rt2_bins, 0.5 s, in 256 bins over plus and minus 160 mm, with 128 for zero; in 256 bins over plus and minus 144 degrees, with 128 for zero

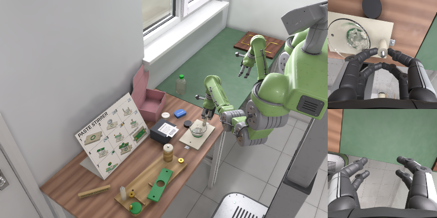R 386 -501 269, 24 -24 -94, 27 -91 30, 66, tips 19 -41 147, 18 41 147, -18 41 147, -18 -41 146. L 444 -172 100, -1 0 -100, 12 -99 0, 17, tips 19 17 145, 18 -16 145, -18 -5 141, -18 4 140. Base. Camera -28 1017 1275, 41 -62 -67, -83 -56 0

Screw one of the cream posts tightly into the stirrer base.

0 128 128 128 128 128 128 121 128 128 128 128 128 128 128 128 128 128 128 128 128 132 128 128 128 116 252 128 128 128 128 128 128 128 128 128 128 128 128 128 128 128
